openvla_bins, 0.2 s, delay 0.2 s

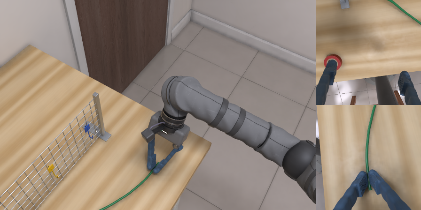R -8 172 955, -27 81 53, -83 -47 30, 3. L -232 363 624, -4 58 81, 77 -50 40, 124. Camera 891, 4 -58 -81

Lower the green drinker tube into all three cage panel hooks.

128 103 107 143 132 134 0 128 128 128 128 128 128 255
